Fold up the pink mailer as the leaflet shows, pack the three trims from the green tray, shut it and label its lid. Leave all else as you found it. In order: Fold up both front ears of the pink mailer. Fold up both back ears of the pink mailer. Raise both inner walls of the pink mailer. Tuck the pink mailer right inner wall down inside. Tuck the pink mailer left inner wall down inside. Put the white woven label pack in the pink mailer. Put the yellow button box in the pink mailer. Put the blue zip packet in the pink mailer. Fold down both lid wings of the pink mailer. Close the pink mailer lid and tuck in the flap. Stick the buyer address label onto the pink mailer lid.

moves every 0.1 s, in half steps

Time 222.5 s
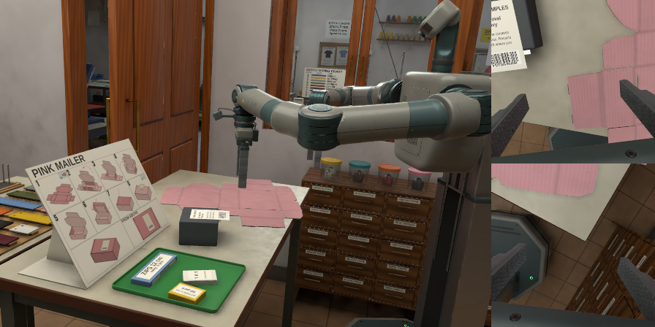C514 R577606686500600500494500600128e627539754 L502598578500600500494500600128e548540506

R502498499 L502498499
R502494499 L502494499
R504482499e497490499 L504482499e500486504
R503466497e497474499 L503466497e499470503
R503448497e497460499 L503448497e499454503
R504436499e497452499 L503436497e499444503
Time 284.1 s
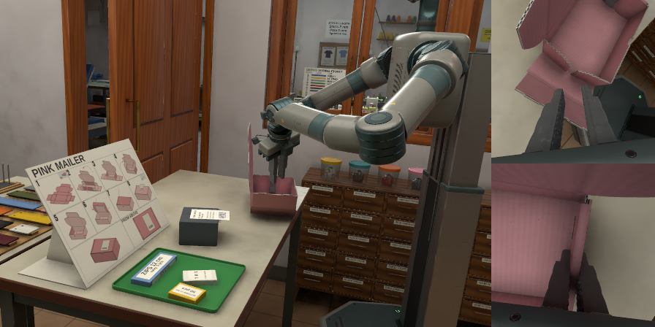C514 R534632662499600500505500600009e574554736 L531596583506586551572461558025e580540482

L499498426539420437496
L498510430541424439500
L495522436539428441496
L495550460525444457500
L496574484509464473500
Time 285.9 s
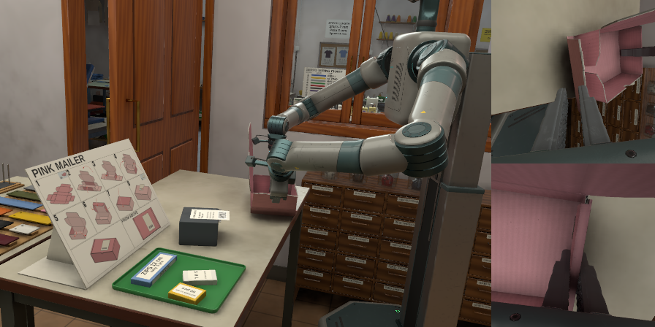C514 R535632662499600500505500600009e574554736 L530608569504567574503426567017e597544473

L498552514e486526522
L497566527
L498562538
L500536550502500502500
L503512558504500502503
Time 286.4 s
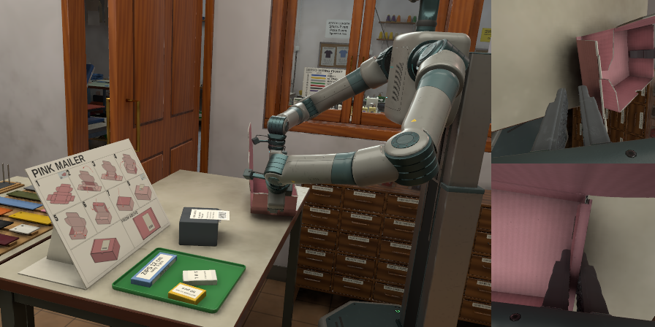C514 R535632662499600500505500600009e574554736 L529618576504566575503425566017e595550478

L503488562510500501500
L505478564516500500508
L506474568520500500500
L506480570522500499510
L504486572522500499500
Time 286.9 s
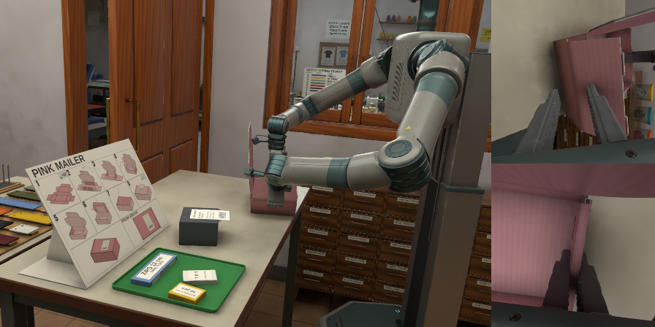C514 R535632662499600500505500600009e574554736 L530615589504557582503418557038e593555483

L504492572520500500510
L504498570
L504502568508500499508e480526535
L504506566498500500500
L505506560490500501506
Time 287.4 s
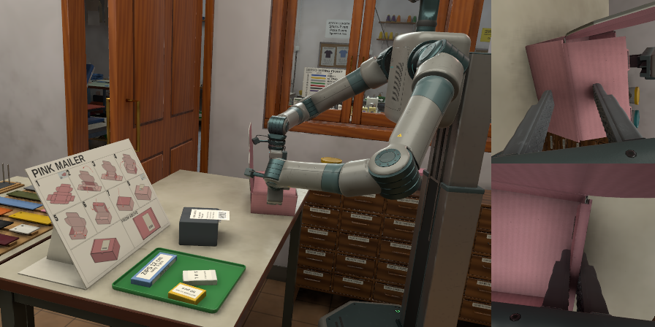C514 R534632662499600500505500600009e574554736 L531615603504552586503414551062e591561489

L506508550476500501500
L506508538462500500500
L503508528448500502500
L502512520440500503500
L502518514434500504500
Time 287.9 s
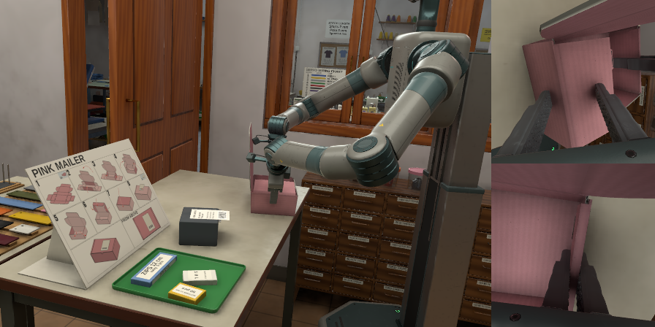C514 R535632662499600501505499600009e574554736 L532617609504574567504433574062e579556494

L499524510432500504500
L499530508430500504500
L499536506430500504497
L498542500430498504500
L500546498434500504495
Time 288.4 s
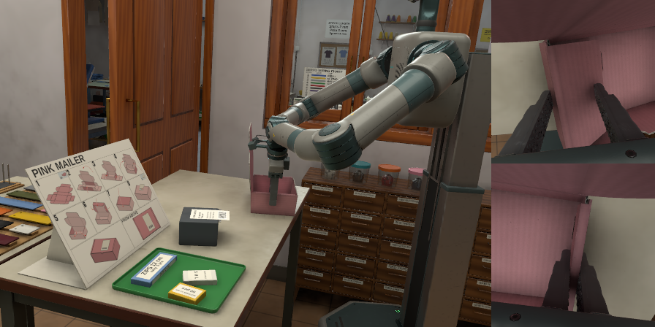C514 R534632662499600501505499600009e574554736 L531624610501597525505475597055e561552512

L499548492442500505500
L501550488454500503490e462502587
L500538482472500501500
L502524480486500500490
L501510476496500500487
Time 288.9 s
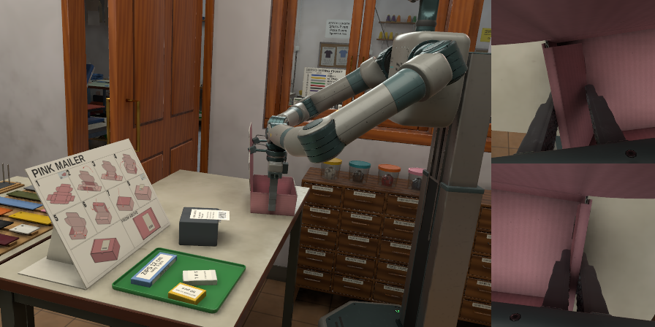C514 R534632662499600500505500600009e574554736 L531631608500600500505500600032e554552527

L501502478500500500465
L502500482500500500500
hold
hold
hold
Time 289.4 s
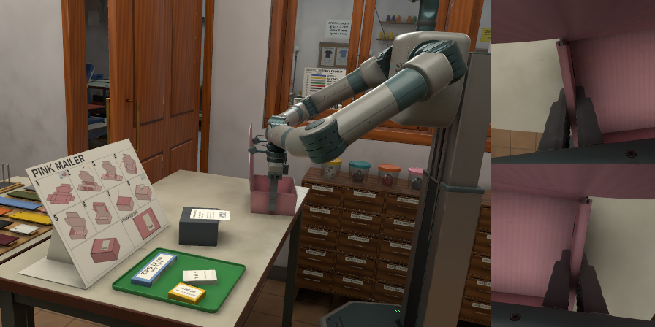C514 R535632662499600501505499600009e574554736 L531631605500600500505500600009e555551524

hold
L502512500
L502522500
L502532500
L502540500
L502542500
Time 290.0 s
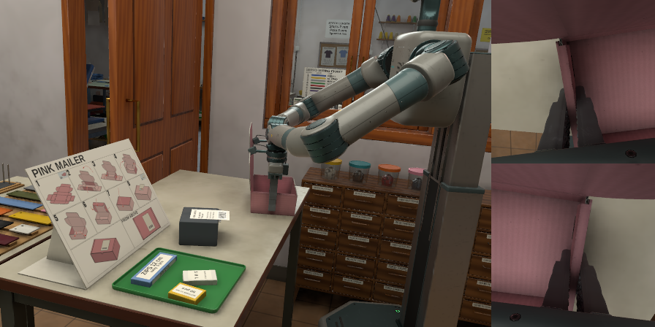C514 R535632662499600501505499600009e574554736 L531631605499600500505500600009e555552525

hold
hold
hold
hold
hold
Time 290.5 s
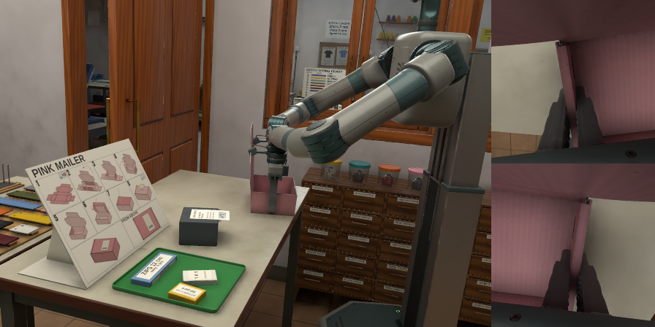C514 R535632662499600501505499600009e574554736 L531632605499600499505501600009e555552525

hold
hold
R502500498 L504524502
R500500500 L504516502
R500500502498502498500 L502508504
R498500504500502498515 L503502506500502498515
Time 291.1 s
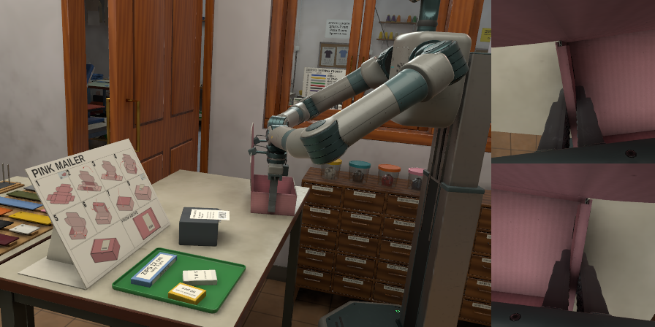C514 R535632662499600500505500600009e574554737 L530632605499600500505501600014e555552525

R498500504500502498500 L503500506
hold
hold
R504488500500500500504 L506486497500500500504
R504452500 L504450498
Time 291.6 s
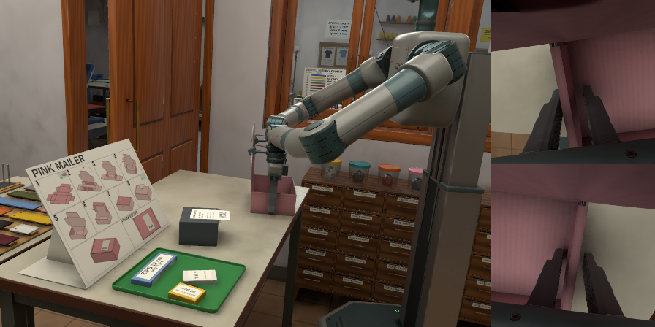C514 R534631663500600500506500600028e574554737 L531631606500600499506501600028e555552526

R504410500 L504410500500500500505e479458488
R518386502500494500500e480448522 L518388498500510500500e474446485
R543384507500488500500 L542388497500520500509
R580406517500478500500 L580410493500540500500
R616426525500468500503 L612432491500558498509
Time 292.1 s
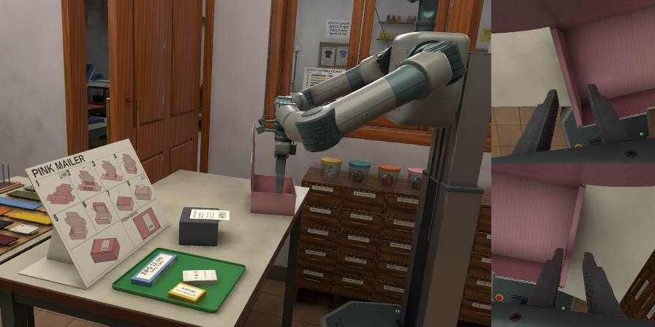C514 R542611664499600500498500600028e573546742 L538612605499600500519500598051e551544522

R640446530500460500500 L640454488500572498500
R657456532502456498500 L653464486498580498509
R663462533502452498500 L660470487498584498500e494492503
R657464532502454498500 L653474486498582498500
R613474523500466498500 L613482489500560498500
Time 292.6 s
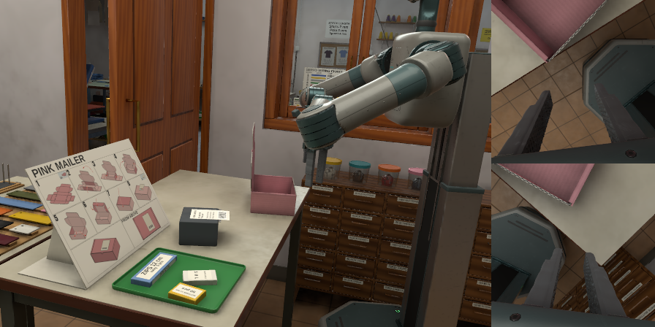C514 R572602671498600500468499595031e582542753 L568604603499600500568501574060e551541520

R566486512 L566490492
hold
hold
hold
hold
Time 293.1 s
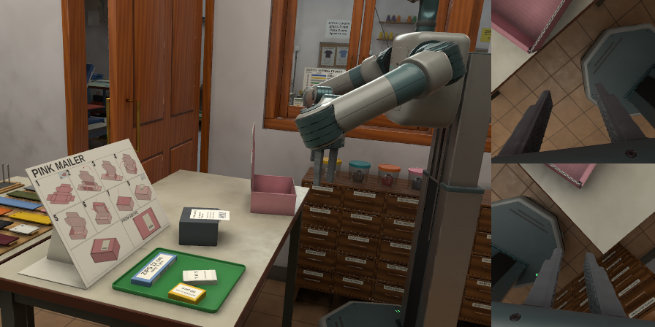C514 R577601672500600500463500593031e584542756 L573604602500600500574501567060e551542521

hold
hold
L504500498
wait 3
B501500500
B507503500
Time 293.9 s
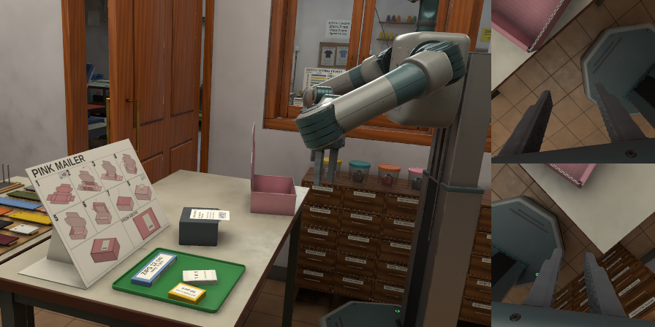C514 R577601672500600500463500593031e584542756 L573604602499600500574501567060e551542521

B519510500
B532516499
B541521499
B545523500
B544523500
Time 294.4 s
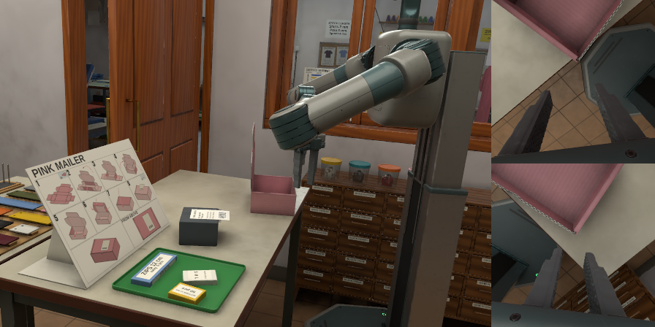C514 R559602664500600500463500593031e566542748 L555604594500600500574500567060e533542513

B537519500
L510496503 B527514500
B514507500
hold
R506498503500500500500
